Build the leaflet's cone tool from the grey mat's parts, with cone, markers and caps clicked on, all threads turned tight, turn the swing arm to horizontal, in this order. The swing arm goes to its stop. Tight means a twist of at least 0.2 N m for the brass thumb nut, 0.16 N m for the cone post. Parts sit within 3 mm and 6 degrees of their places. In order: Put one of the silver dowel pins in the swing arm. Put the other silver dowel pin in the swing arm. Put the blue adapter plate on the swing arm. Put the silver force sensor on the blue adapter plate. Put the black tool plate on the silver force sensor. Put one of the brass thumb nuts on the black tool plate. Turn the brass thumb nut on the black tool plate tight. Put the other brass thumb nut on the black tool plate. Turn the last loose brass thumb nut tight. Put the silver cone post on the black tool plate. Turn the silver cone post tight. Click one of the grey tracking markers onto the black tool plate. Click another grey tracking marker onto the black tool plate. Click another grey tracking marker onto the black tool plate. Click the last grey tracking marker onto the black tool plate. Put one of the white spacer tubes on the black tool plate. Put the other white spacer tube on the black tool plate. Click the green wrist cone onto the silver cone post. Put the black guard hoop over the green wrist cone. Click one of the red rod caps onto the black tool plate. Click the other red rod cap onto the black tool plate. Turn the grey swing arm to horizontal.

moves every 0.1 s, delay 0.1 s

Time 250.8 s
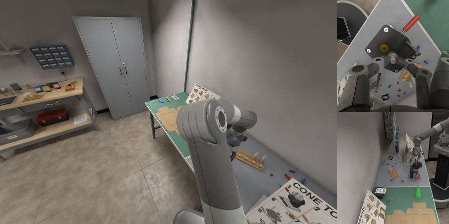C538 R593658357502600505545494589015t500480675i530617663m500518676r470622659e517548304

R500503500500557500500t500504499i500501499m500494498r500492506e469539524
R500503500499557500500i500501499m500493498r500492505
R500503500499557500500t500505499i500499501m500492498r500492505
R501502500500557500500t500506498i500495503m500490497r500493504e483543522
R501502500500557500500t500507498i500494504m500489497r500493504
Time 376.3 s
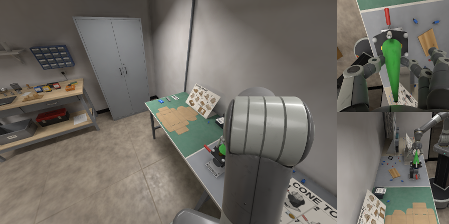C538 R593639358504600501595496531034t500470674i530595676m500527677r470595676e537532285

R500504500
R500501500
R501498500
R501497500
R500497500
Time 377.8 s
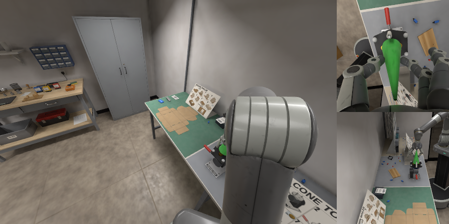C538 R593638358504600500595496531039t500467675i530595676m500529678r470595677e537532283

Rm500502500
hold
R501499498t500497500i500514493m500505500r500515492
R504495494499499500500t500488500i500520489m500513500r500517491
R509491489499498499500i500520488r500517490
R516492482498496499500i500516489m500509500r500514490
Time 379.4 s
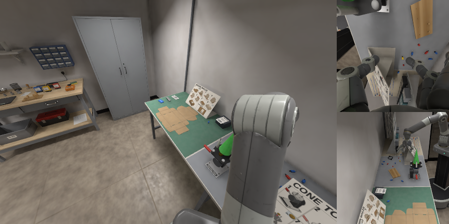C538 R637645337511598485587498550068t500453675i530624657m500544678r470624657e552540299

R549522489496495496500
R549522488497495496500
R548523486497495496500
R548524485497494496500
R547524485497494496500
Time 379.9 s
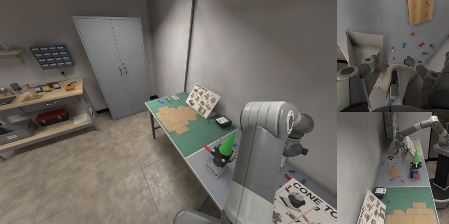C538 R665658330518596478581498558068t500453675i530624657m500544678r470624657e568553310

R546524484497494496500e528524509
R546524483498494496500e528524507
R545525482498494496500e530524504
R544526481497495496500e530524501
R543527481497495496500e530525499
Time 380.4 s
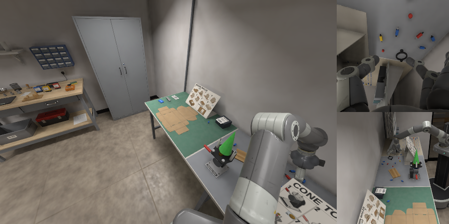C538 R691672319525593474575499567068t500453675i530624657m500544678r470624657e586567314

R543527481498494496500e529525496
R542528481499494496500
R542529480499494495500
R539531481498495496500
R535532482499496496500
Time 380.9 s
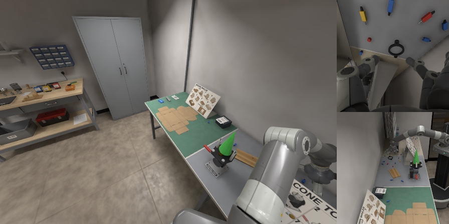C538 R714688308533590472567499574068t500453675i530624657m500544678r470624657e604582312

R530531484499496497500
R523528487
R516523492501498498500
R511518495501499498500
R505509498
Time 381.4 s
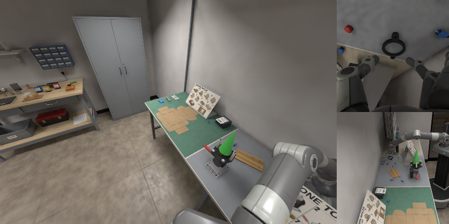C538 R729704299536589471564499577068t500453675i530624657m500544678r470624657e616598306

R501503500
hold
hold
hold
hold
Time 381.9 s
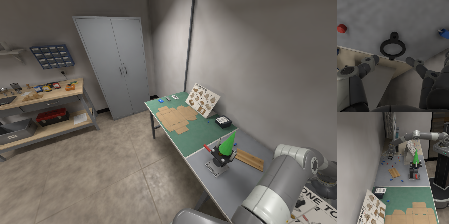C538 R730707298537588472563498577068t500453675i530624657m500544678r470624657e618600305

R500501501500501500500
R501503501
R502506500500501500500
R504508499
R505511497
R505513495
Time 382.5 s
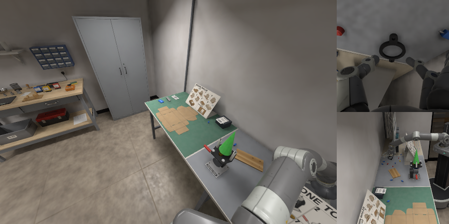C538 R731709298537588471565498576068t500453675i530624657m500544678r470624657e619603305

R505513495
R505511496
R504509497
R503506498
R501503499
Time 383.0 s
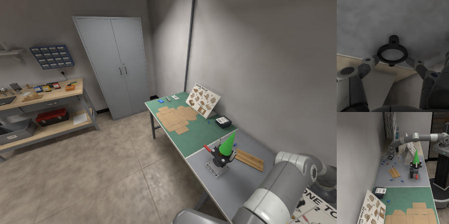C538 R734716296537588471565498576068t500453675i530624657m500544678r470624657e622609303

hold
Rt500504500m500496500
Rt500505500m500495500
hold
Rt500505500m500500501
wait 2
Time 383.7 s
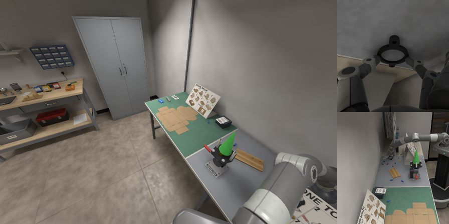C538 R734716296537588471565498576064t500456675i530624657m500543678r470624657e622610302

Rt500505500
R500502500m500499499
hold
Rt500501500m500498499
Rt500510499i500497503m500482497r500497502
Rt500520495i500494505m500467491r500494505
Rt500527492i500493506m500457486r500493506
Ri500492506r500492506
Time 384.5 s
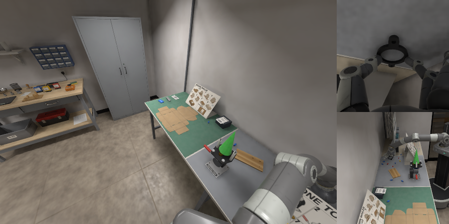C538 R734716296537588471564498576058t500460675i530621660m500542678r470620660e622610302

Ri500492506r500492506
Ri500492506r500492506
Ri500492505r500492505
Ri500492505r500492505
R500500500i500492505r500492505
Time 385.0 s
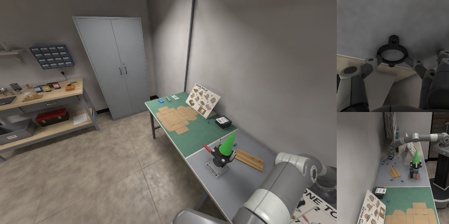C538 R734716296537588471564498576058t500460675i530609669m500542678r470608669e622610302

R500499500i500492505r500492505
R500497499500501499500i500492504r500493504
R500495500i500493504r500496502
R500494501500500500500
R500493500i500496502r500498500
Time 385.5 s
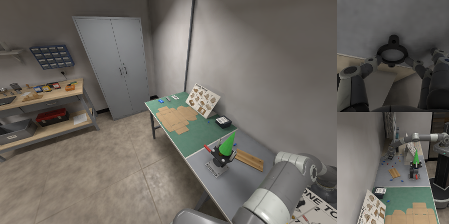C538 R734715296537588471565498576058t500460675i530598675m500542678r470599675e622609303

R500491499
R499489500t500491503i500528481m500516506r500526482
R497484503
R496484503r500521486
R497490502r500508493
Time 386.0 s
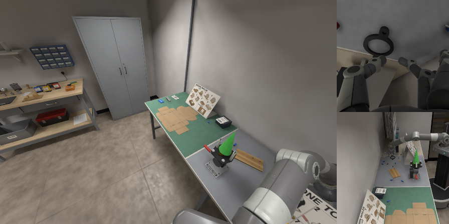C538 R734709296537588471565498576037t500469674i530620661m500529677r470620661e620605303

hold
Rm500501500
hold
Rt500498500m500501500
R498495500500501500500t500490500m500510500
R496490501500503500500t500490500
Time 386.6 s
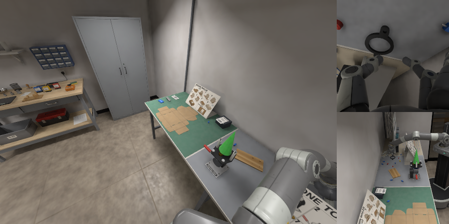C538 R733707297537588471565498576049t500463676i530624657m500535678r470624657e620603304

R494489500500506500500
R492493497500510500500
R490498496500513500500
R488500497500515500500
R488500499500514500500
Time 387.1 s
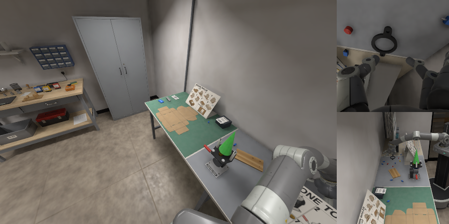C538 R729703296533588466575497566068t500454676i530624657m500544678r470624657e618601306

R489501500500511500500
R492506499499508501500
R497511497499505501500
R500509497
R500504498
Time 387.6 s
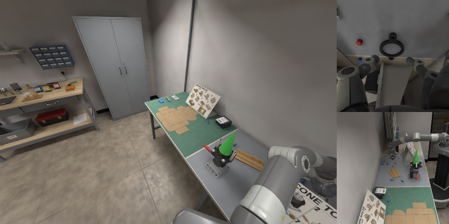C538 R725706295525588460587498550068t500453676i530624657m500545678r470624657e617606308

hold
hold
R501505497
R502511494
R503514493
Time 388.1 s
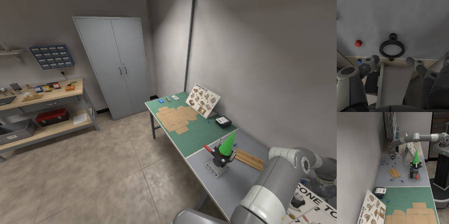C538 R725708294525588460587498550068t500453676i530624657m500545678r470624657e618607307

R504513494
R504513494
R503512495
R502509496
R501507496
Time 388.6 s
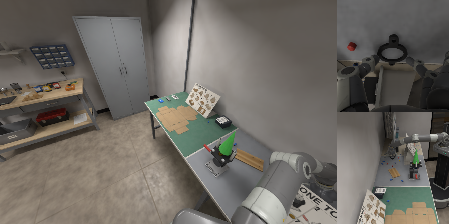C538 R726715290525588460587498550068t500453676i530624657m500545678r470624657e620612305

R501503498
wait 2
Rt500504500m500496500
Rt500505500m500495500
hold
Rt500505500m500495500
Rt500505500m500499500
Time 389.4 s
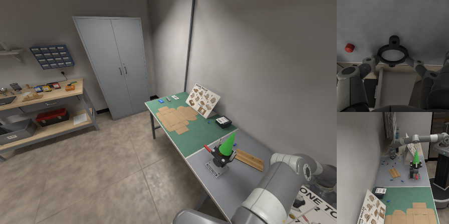C538 R727716290525588460587498550064t500455676i530624657m500543678r470624657e621613304

hold
Rt500505500
Rt500505500m500499500
Rt500505500m500499500
Rt500505500
Rt500504499m500493499r500500501
Rt500515497i500495505m500476495r500498502
Rt500524493i500493506m500462488r500493506
Rt500526492i500493506m500459486r500491508
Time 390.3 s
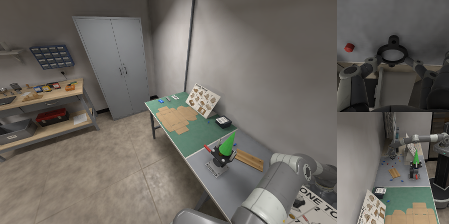C538 R727716290525588460587498550058t500460676i530623659m500542678r470624658e621613304

Ri500492506r500491507
Ri500492506r500494504
Ri500492506r500495504
Ri500492505r500495504
Ri500492505r500494504
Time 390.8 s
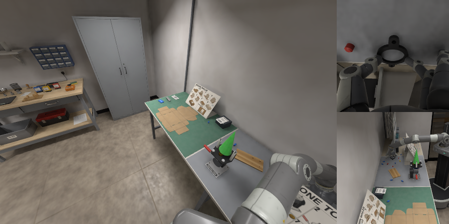C538 R727716290525588460587498550058t500461675i530611668m500542678r470610669e621614304

Ri500493504r500497502
R500501500i500493504r500501500
R500499500
R500497500
R500495500i500496502r500499500
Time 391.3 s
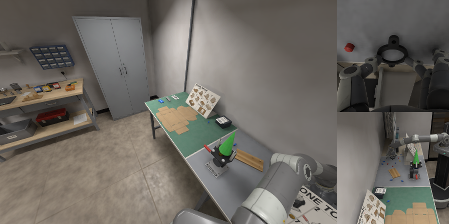C538 R727716289525588460587498550058t500461675i530601674m500542678r470607671e621613304

R499494500r500496502
R499493500r500495503
R500491500i500498501r500495503
R500489500
R497484502
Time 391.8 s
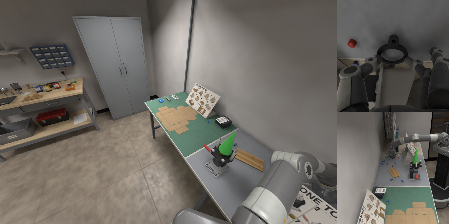C538 R727712289525588460587498550058t500461675i530598675m500542678r470602674e620611305

R493477506
R485472512
R478469517
R471466522500501500500
R466465526
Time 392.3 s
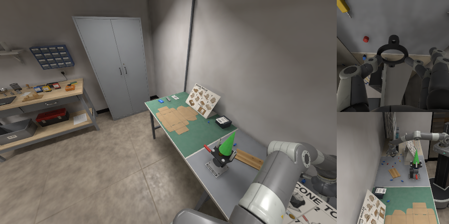C538 R719698295526588461587497550058t500461675i530597676m500542678r470601674e614598309

R463464528e464470519
R461464527e463472517
R461464526
R461464526
R460465526
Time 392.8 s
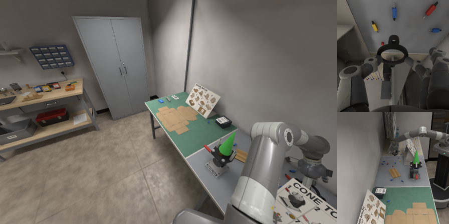C538 R699678310526588461587497550058t500461675i530597676m500542678r470600674e594580319

R459465526499501501500
R459465524
R460465524
R460464523
R459464523
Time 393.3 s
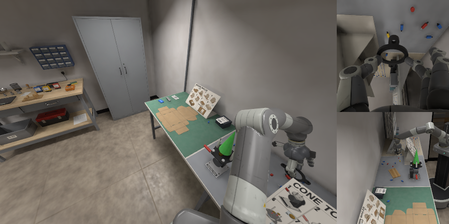C538 R677659324526588461587497550058t500461675i530597676m500542678r470600674e573566320

R458464523e467484497
R458464523
R458464522499501501500
R458464520
R459464520
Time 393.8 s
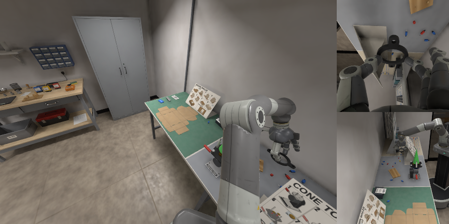C538 R654639337525588461587497549058t500461675i530597676m500542678r470600674e555555316

R458464520
R457464519
R456465519
R455467518e478493491
R454468518e478495491
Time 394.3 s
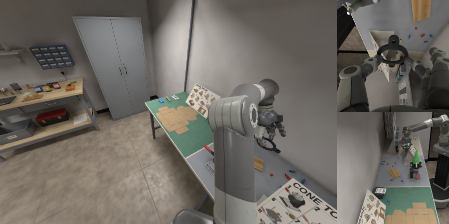C538 R630620347525588461587497549058t500461675i530597676m500542678r470600674e541547309

R451470517e480495491
R451473516e482496491
R453478515e483498493
R456484513
R463490511
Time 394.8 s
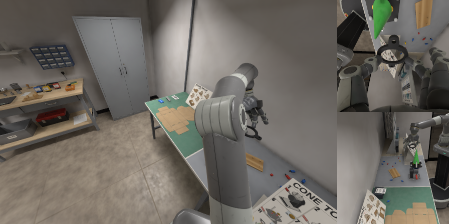C538 R604605356525588461587497549058t500461675i530597676m500542678r470600674e530544303

R471496508
R481505505
R490514503
R496524501
R499533500
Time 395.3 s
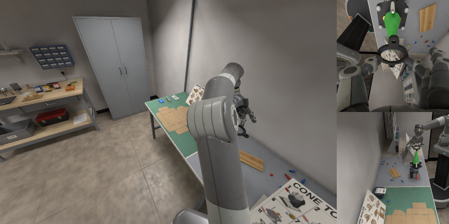C538 R593608359525588460587498549058t500461675i530597676m500542678r470600674e525544302

R500541500
R500545500
R500544500e491510509
R500538500501499500500
R500529500
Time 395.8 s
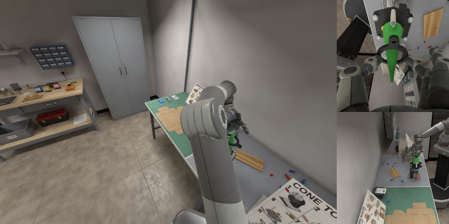C538 R593631359524588459587498549058t500461675i530597676m500542678r470600674e522548307

R500521500
R500511500
R500503500
hold
hold
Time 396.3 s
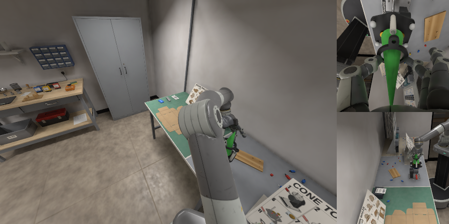C538 R593639359525588460587498549058t500461675i530597676m500542678r470600674e521551309

R500500500
hold
R500502500501500500500
R499505499
R499507499
R500507500
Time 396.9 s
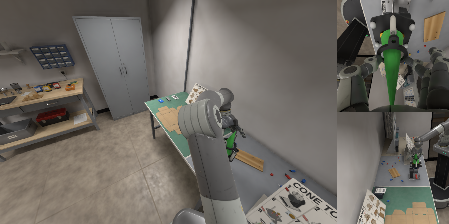C538 R592640359525589461587497549058t500461675i530597676m500542678r470600674e520551309

R500506500
R500505500
R500503500
hold
hold
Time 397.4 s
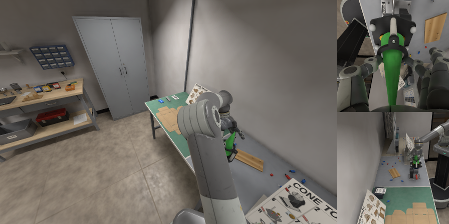C538 R592643359525589461587498549058t500461675i530597676m500542678r470600674e520552310

hold
R500502500
R500505500
R500507500
R500506500
hold
